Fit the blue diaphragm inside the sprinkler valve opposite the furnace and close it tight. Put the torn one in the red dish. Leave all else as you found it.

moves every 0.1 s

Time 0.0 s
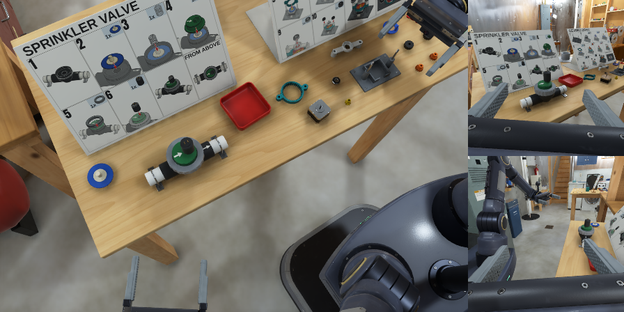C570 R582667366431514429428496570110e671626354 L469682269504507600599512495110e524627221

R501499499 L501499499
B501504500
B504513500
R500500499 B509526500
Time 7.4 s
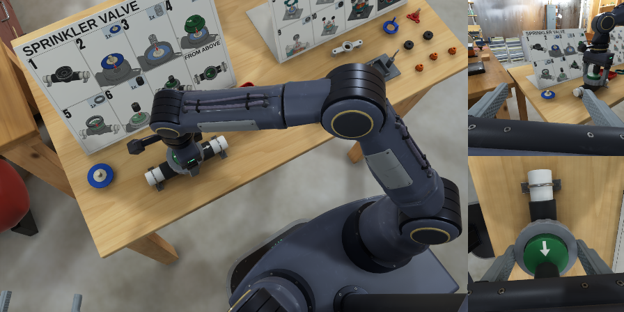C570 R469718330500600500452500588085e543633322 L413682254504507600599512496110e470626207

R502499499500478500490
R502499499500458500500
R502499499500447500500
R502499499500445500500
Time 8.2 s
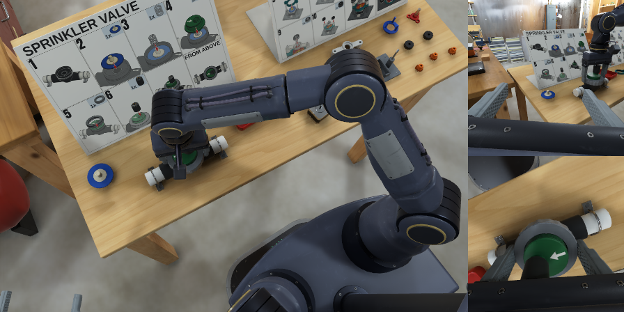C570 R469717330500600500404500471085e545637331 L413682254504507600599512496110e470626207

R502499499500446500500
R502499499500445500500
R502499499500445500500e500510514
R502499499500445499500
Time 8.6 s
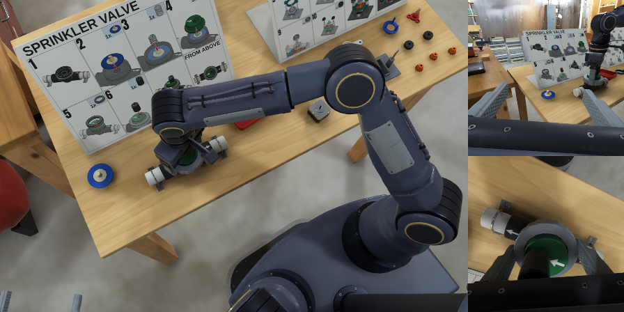C570 R469717330499600500453500412085e546640336 L413682254504507600599512496110e470626207

R502499499500444499500
R502499499500445499500
R502499499500445499500
R502499499500446499500e499512511
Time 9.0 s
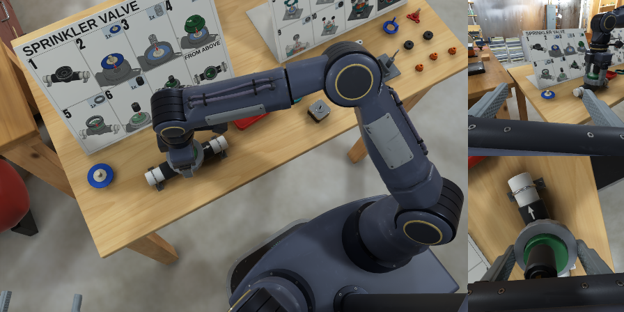C570 R469717330500600500529500404085e546643341 L414682254504507600599512496110e470626206

R502499499500445499500
R502499499500445500500
R502499499500445500500
R502499499500446500500
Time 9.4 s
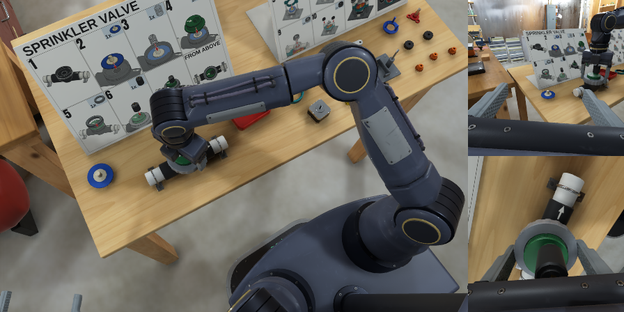C570 R469717330500600500588500452085e546648345 L413682254504507600599512496110e470626206

R502499499500444500500e498512508
R502499499500444500500
R502499499500445500500
R502499499500445500500
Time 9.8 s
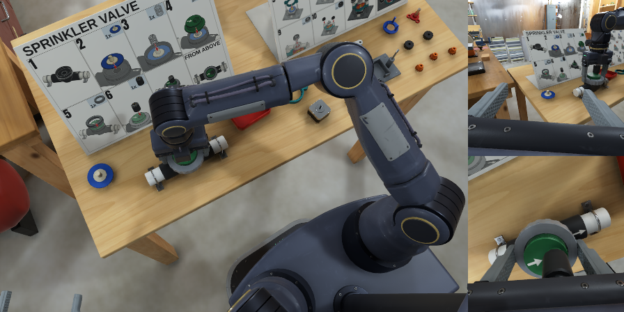C570 R469717330500600500596500528085e546652348 L413682254504507600599512496110e470626206

R502499499500445500500e498512507
R502498499500444500500
R502497499500446500500
R502496499500448500500
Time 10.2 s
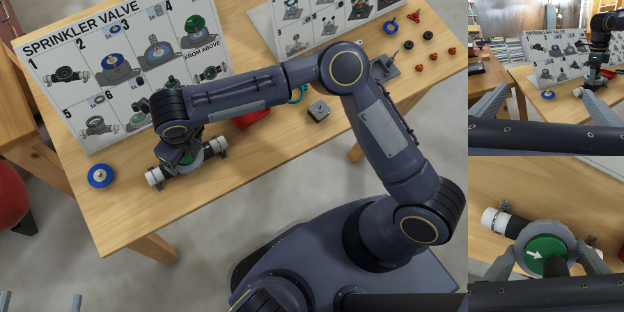C570 R469717330500600500548500588085e545656350 L413682254504507600599512496110e470626206

R502496499500466500500
R502496499500486500500
hold
hold
R502497499500501500514
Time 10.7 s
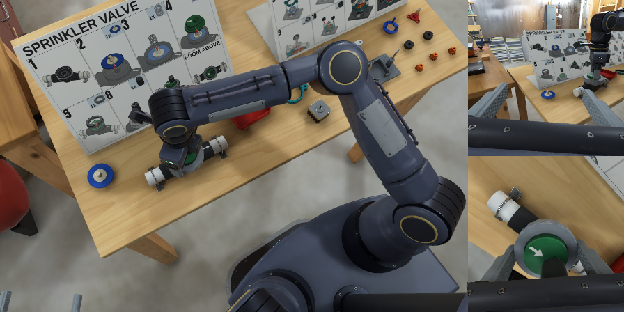C570 R469717330500600500528500596085e545657351 L413682254504507600599512496110e470626206

R502498499500502500511
R502499499
R502499499500506500500
R501500500500523500500e499500499
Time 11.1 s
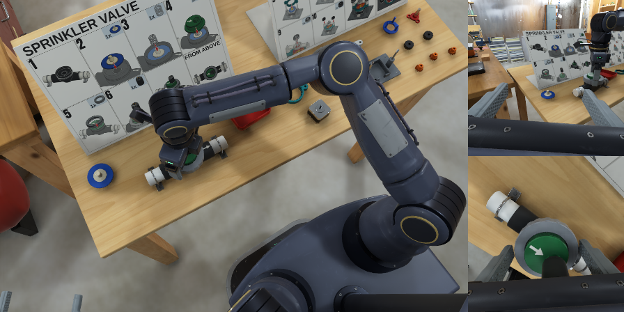C570 R470717329500600500535500594096e545656351 L414682254504507600599512496110e470626206

R500500500500542500500
R501500500500551500500
R501499500500553500500e501492495
R502499500500553500500
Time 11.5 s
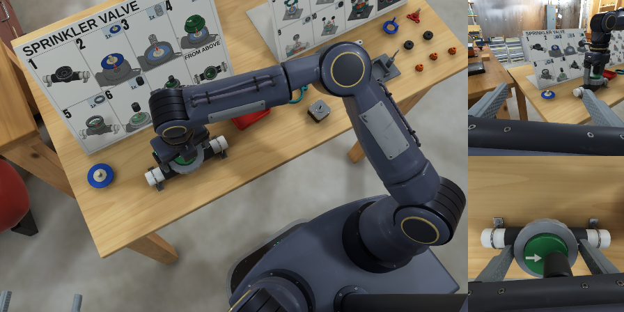C570 R469717330500600500588500548096e545654349 L414682254504507600599512496110e470626206

R501499500500553500500
R501499500501553500500
R501499500501552500500e500493494
R502499500500553500500
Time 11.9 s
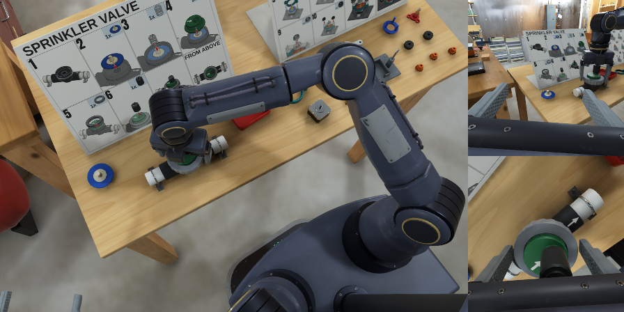C570 R469717330500600500597500475096e546650346 L413682254504507600599512496110e470626206

R502499500500553500500
R501499499500553500500
R501499499500553500500
R501499500500554500500e500492492
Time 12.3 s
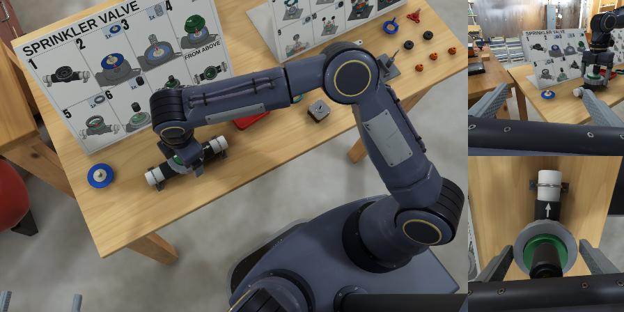C570 R469717330500600500554500416096e546646343 L413682254504507600599512496110e470626206

R501499500500552500500
R502499500500553500500
R501499499500553500500
R502499500500554500500e499493491
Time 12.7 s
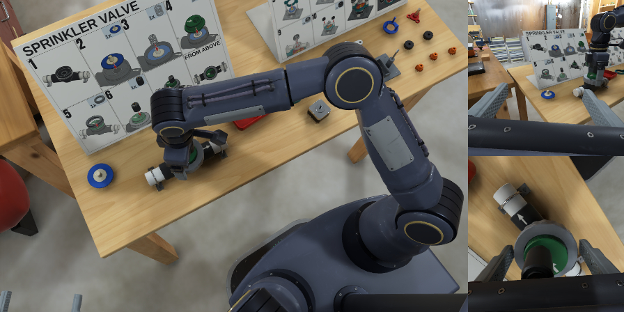C570 R469717330500600500481500402096e546642339 L414682254504507600599512496110e470626206

R501499500500553500500
R502499500500553500500
R501499499501549500500
R501499500501531500500
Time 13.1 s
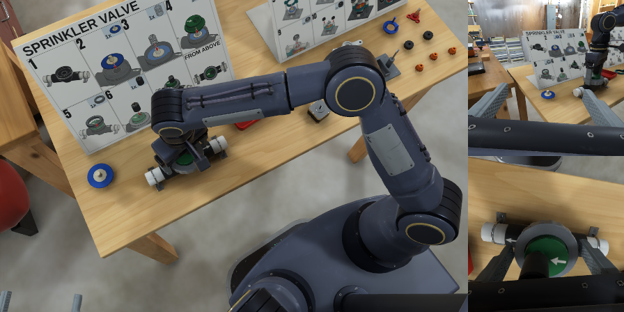C570 R469717330500600500422501438096e545639335 L414682254504507600599512496110e470626206

R501499500500513501500
hold
hold
R501499499500500500460
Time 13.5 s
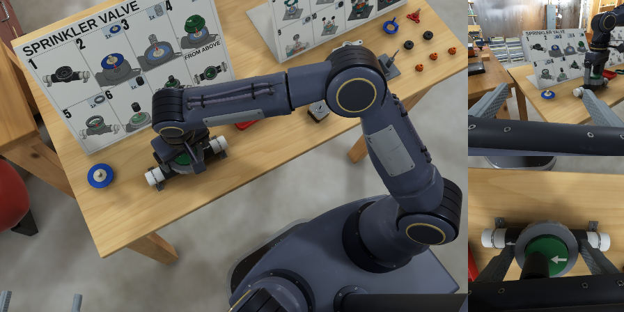C570 R469717330500600500419500442096e546638334 L414682254504507600599512496110e470626206

R501499499500500500460
R501499500500500500460
R502499500500499500460
R501499500500500500490
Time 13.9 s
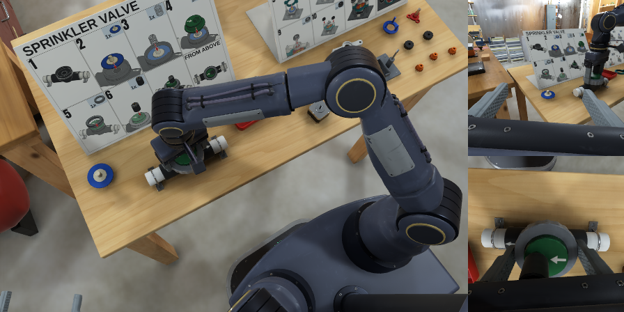C570 R469717330500600500419500442086e545638334 L413682254504507600599512496110e470626206

R501499500500500500490
R501499500500497500490
R501499500500479500500e500506507
R501499500500459500500
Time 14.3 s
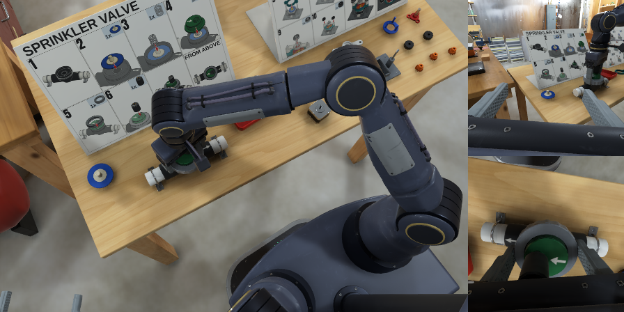C570 R469717330500600500432500427085e546639335 L414682254504507600599512496110e470626206

R501499500500449500500
R501499500500447500500
R501499500500447500500
R501499499500448500500e499510511
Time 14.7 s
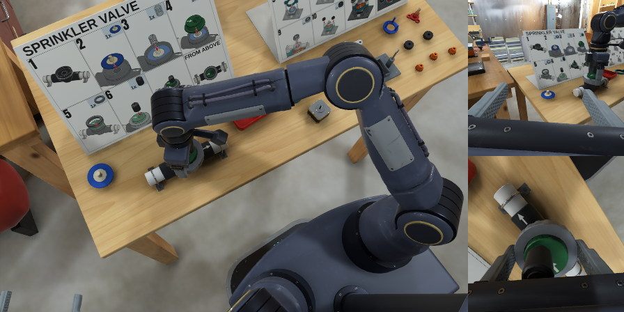C570 R470717330500600500500500400085e546642339 L414682254504507600599512496110e470627207

R501499499500446500500
R501499499500446500500
R501499499500447500500
R501499499500447500500
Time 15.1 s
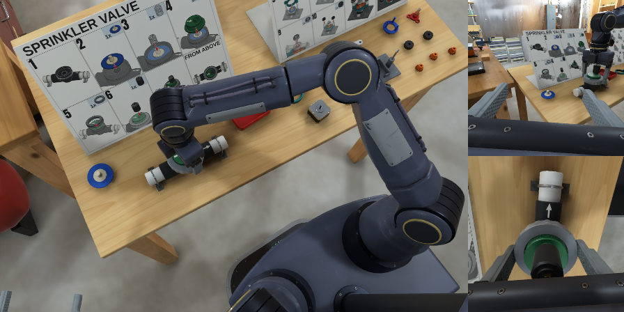C570 R469717330500600500569500427085e546646343 L414682254504507600599512496110e470626206

R501499499500446500500e499512509
R501499498500447500500
R502499498500447500500
R502499498500446500500
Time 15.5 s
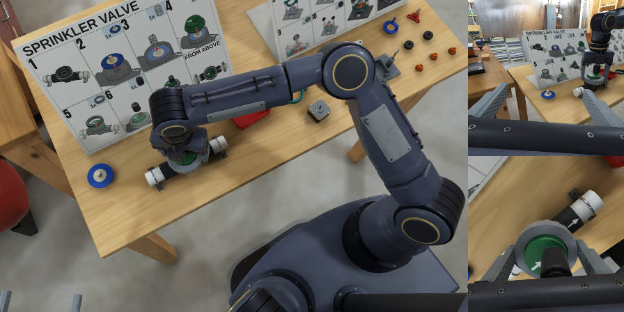C570 R469717330500600500600500494085e546650346 L413682254504507600599512496110e470626206

R502499498500446500500
R502499498500446500500e498512507
R502498498500447500500
R502498498500446500500
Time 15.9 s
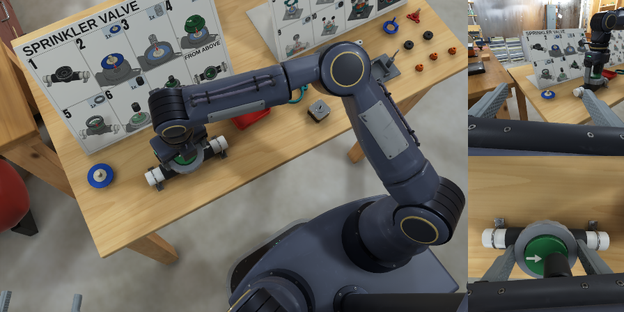C570 R469717330500600500576500565085e545654349 L413682254504507600599512496110e470626206

R503497498500447500500
R503496498500450500500e498509505
R503496499500468500500
R503496499500487500500
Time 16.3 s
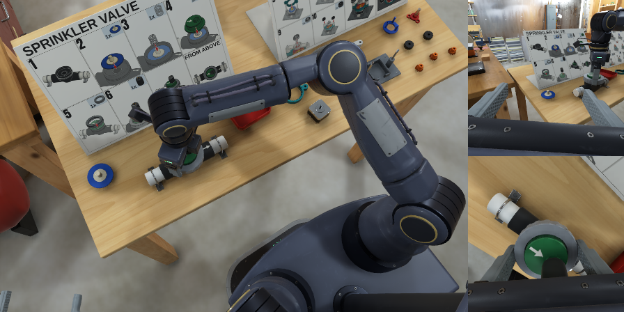C570 R469717330500600500529500596085e545657351 L413682254504507600599512496110e470626206

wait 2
R503497499500501500514
R503498499500501500511
R503499499500502500500
R503499499500506500500
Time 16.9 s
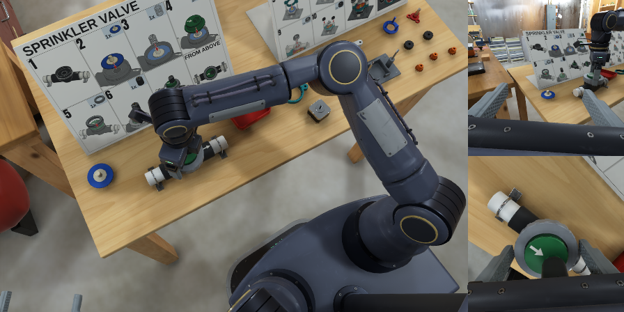C570 R469716330500600500530500595096e545657351 L414682254504507600599512496110e470626206

R502500500500523500500
R501500500500541500500
R501500500500552500500
R501499499500552500500e500493495
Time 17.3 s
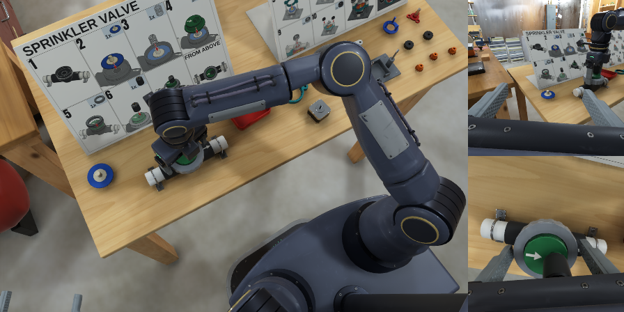C570 R470717330500600500577500563096e545654349 L414682254504507600599512496110e470626206

R501499499500552500500
R501499500500553500500
R502499500500554500500
R502499500500553500500e501492494
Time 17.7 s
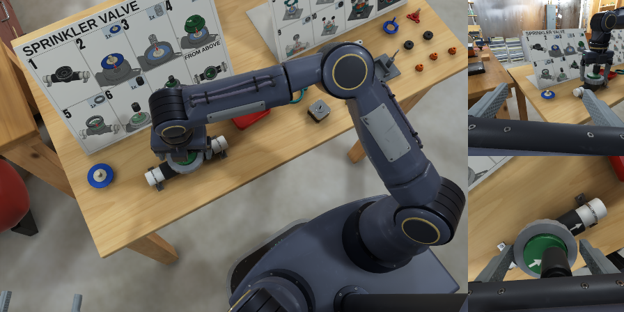C570 R470717330501600500600499493096e546651347 L414682254504507600599512496110e470626206

R501499500500553500500
R501499500500553500500
R501499499500553500500
R502499499500553500500e500492493
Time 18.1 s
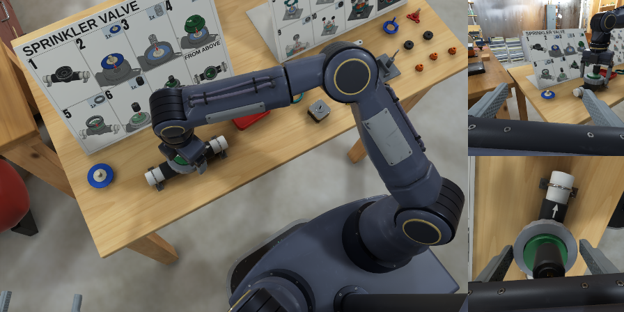C570 R469717330501600500568499426096e546647344 L414682254504507600599512496110e470626206

R502499500500552500500
R501499500500552500500
R501499500500553500500
R501499499501553500500e499493491
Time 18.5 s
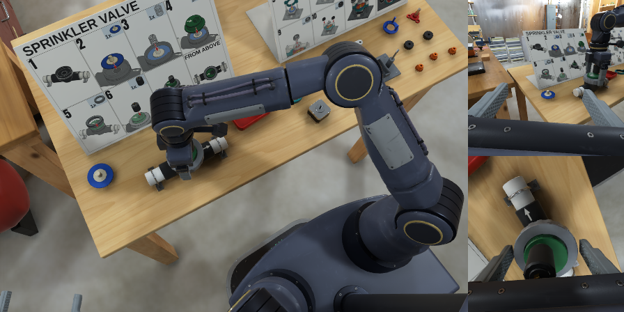C570 R469717330500600500499500400096e546643340 L413682254504507600599512496110e470626206

R502499499500554500500
R501499499500553500500
R501499500500552500500
R501499500500550500500
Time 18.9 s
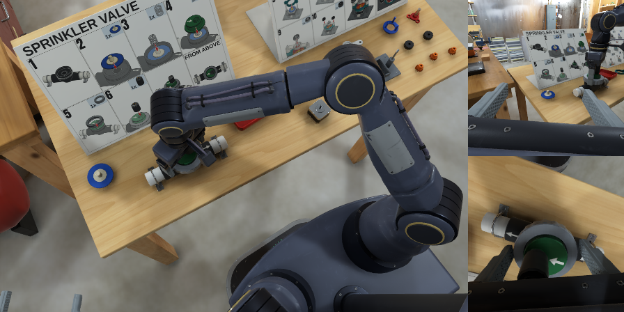C570 R469717330500600500432500427096e545640336 L413682254504507600599512496110e470626206

R502499500500532500500
R501499500500513500500
hold
hold
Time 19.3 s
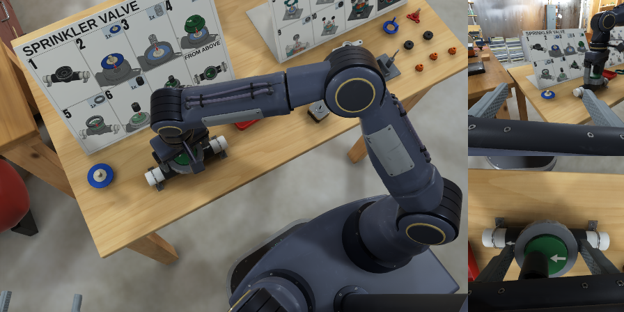C570 R469717330500600500418500442096e545639334 L414682254504507600599512496110e470626206

R502499500500500501460
R502499499500500501460
R502499500500500500460
R501499500500500500460
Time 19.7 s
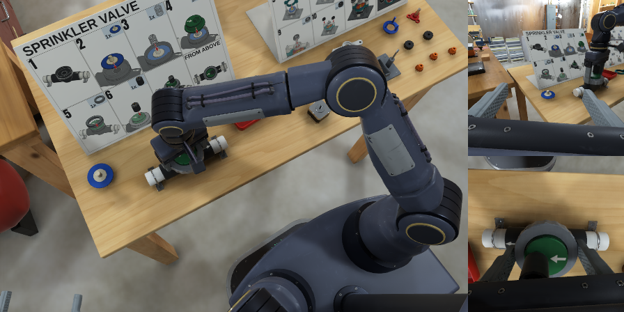C570 R469717330500600499418499442086e546638334 L414682254504507600599512496110e470626206

R501499500500500500490
R501499500501500500490
R501499500501496500490
R501499500500479500500
R501499500500459500500e499509510
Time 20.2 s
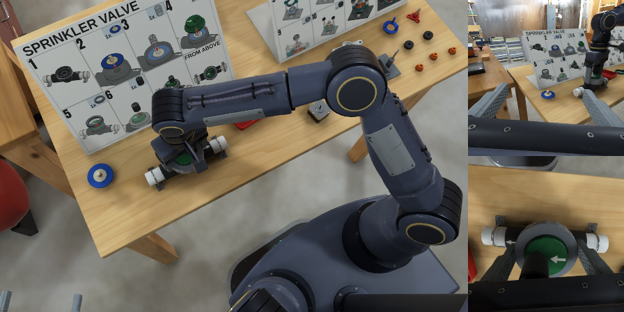C570 R469717330500600500426500433086e546639335 L414682254504507600599512496110e470626206

R501499500500449500500
R501499500501447500500
R501499500501446500500
R501499500501447500500e499510510
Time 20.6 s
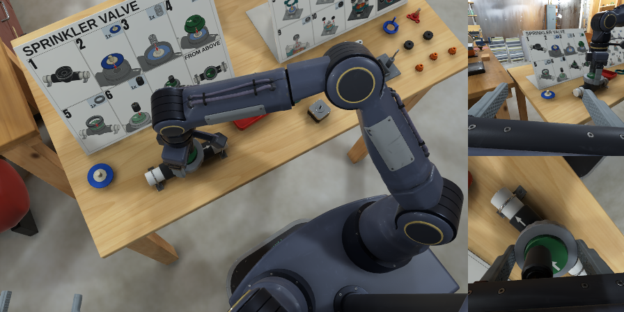C570 R470716330500600500491500400086e546642339 L414682254504507600599512496110e470626206

R501499499501447500500
R501499499501446500500
R501499499501447500500
R501499499501447500500
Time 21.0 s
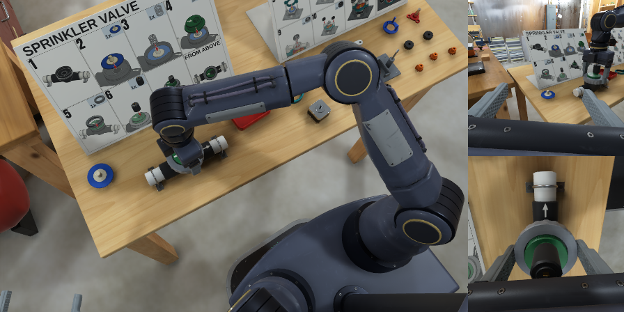C570 R470716330500600500561500421086e546646343 L413682254504507600599512496110e470626206

R501499499500447501500e499511509
R501499498500446501500
R501499498500446501500
R502499498500447501500
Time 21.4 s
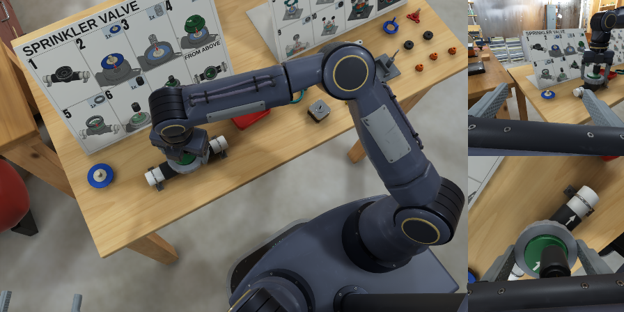C570 R469716330500600500597500475086e546650346 L413682254504507600599512496110e470627207

R502499498500446501500e499511508
R502499498500446501500
R502498498500446501500
R502498498500446500500
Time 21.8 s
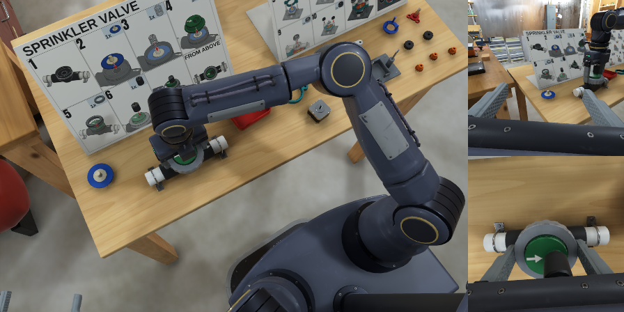C570 R469716330500600501582499557086e545654349 L413682254504507600599512496110e470626207

R502497498499447500500e499510506
R503497499499449500500
R502498499500468500500
hold
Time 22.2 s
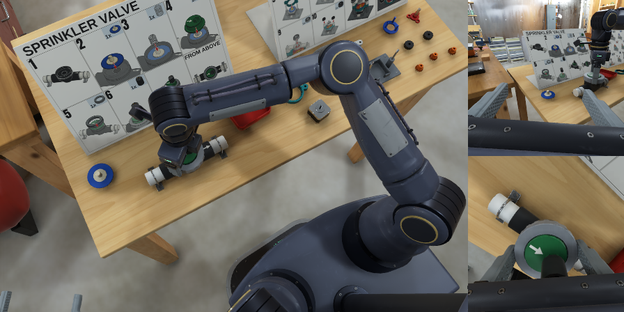C570 R469715330500600500531500595086e545657351 L414682254504507600599512496110e470626206

R502499499500498500500
hold
hold
R502501499
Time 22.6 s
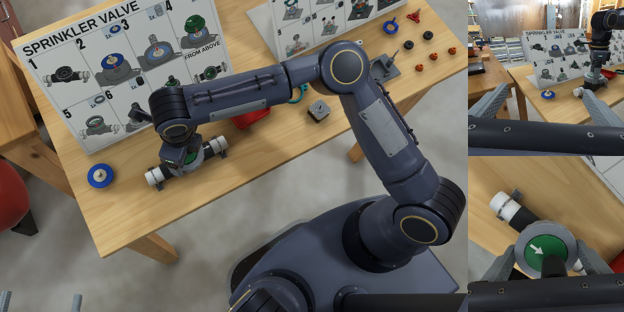C570 R469715330499600500529500596086e545657351 L413682254504507600599512496110e470626206

R502502499
R502502499
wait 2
R502500499500500500514
R502500499500500500511
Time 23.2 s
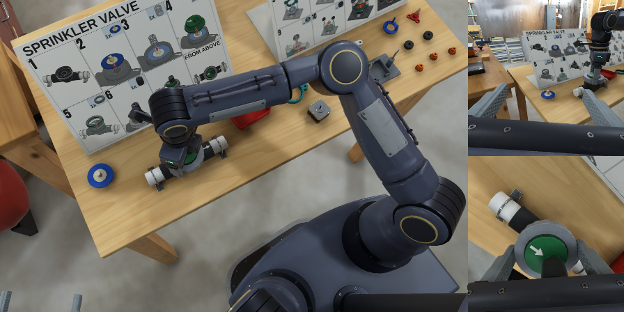C570 R469716330499600500529500596086e545657351 L413682254504507600599512496110e470626206

hold
hold
hold
hold
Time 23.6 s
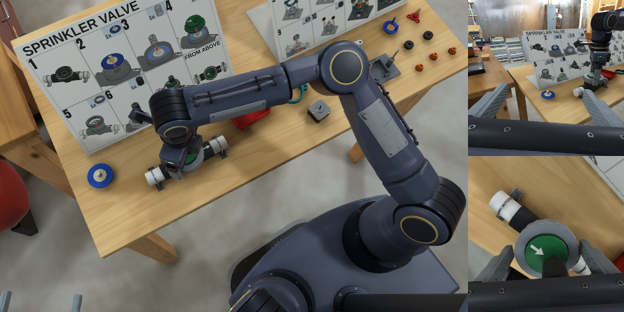C570 R469716330500600500529500596097e545657351 L414682254504507600599512496110e470626206

R501498500
R501493500501500504500
R500487501502500509500
R499483502504500514500
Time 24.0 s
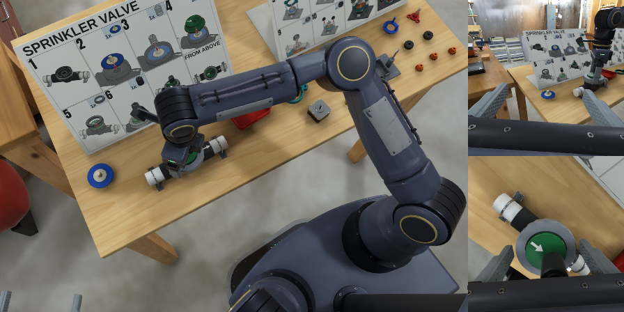C570 R469713330492600502529500596097e548655352 L414682254504507600599512496110e470626206

R499482501505500517500
R500486501505500519500e527488511
R501492502505500519500e527491511
R501496503506500519500e527491509
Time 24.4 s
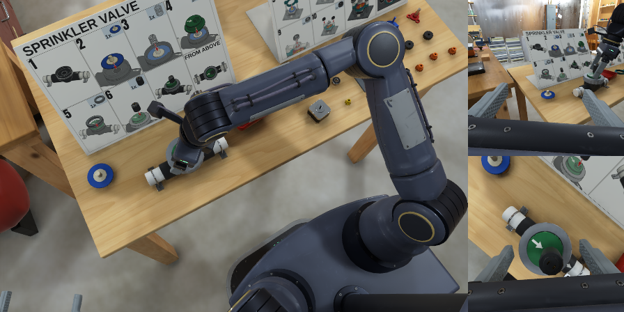C570 R468709331466594510529500596097e559649356 L414682254504507600599512495110e470626206

R502497502506500519500e526490507
R502497502505500519500
R503497502505500518500
R503498502504500514500
